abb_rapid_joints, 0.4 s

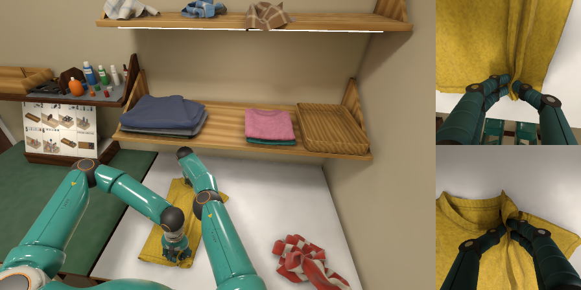R joints 117 5 -92 16 -86 78 -54, 686 11 800, 19 -12 -97, 0 -99 12, 2, tips 0 -12 146, 12 5 148, -12 8 148. L joints 120 39 -93 122 -91 76 19, 345 16 798, 1 7 -100, 1 -100 -7, 1, tips 0 14 145, 12 -4 147, -12 -4 147. Torso joints 383. Base. Camera -28 -193 1601, 79 11 -60, 14 -99 -1
T_ROB_R: MoveAbsJ [117.4,5.5,-92.4,15.6,-86.2,77.6,-54.5], vmax, fine, tool0;
T_ROB_R: g_MoveTo 1.7;
T_ROB_R: Set_thumb [0.0,-12.0,146.2];
T_ROB_R: Set_index [11.5,5.4,147.9];
T_ROB_R: Set_middle [-11.5,8.2,147.8];
T_ROB_L: MoveAbsJ [120.3,39.1,-93.1,122.5,-91.1,75.9,18.9], vmax, fine, tool0;
T_ROB_L: g_MoveTo 1.1;
T_ROB_L: Set_thumb [0.0,14.0,144.9];
T_ROB_L: Set_index [11.5,-4.1,146.8];
T_ROB_L: Set_middle [-11.5,-4.2,146.6];
Set_torso [383.4];
Set_base [0.0,0.0,0.0];

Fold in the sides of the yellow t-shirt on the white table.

T_ROB_R: MoveAbsJ [117.8,8.7,-92.8,22.6,-86.8,75.8,-50.3], vmax, fine, tool0;
T_ROB_R: g_MoveTo 0.0;
T_ROB_R: Set_thumb [0.0,19.0,128.2];
T_ROB_R: Set_index [11.5,-19.6,133.9];
T_ROB_R: Set_middle [-11.5,-14.8,134.8];
T_ROB_L: MoveAbsJ [120.5,39.4,-93.1,122.7,-90.7,76.1,18.7], vmax, fine, tool0;
T_ROB_L: g_MoveTo 0.0;
T_ROB_L: Set_thumb [0.0,-14.0,129.9];
T_ROB_L: Set_index [11.5,17.9,134.8];
T_ROB_L: Set_middle [-11.5,16.8,134.6];
Set_base [-0.1,0.0,0.0];
